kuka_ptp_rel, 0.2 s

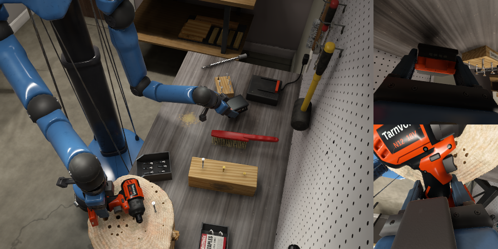R joints -24 72 38 0 -110 -59, 692 54 273, 0 0 -100, 99 -13 0, 60. L joints 47 0 114 -34 -88 50, 279 612 67, -17 65 -74, -97 -24 1, 74. Torso joints 738. Base. Camera 1146 217 1214, -58 13 -80, 24 97 -2

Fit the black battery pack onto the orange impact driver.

R: PTP_REL {A1 0.03, A2 1.45, A3 0.44, A4 0.00, A5 -1.87, A6 -0.01}
R: GRIP(49.8)
L: PTP_REL {A1 -0.28, A2 -0.19, A3 0.43, A4 -0.11, A5 -0.33, A6 0.09}
L: GRIP(64.3)
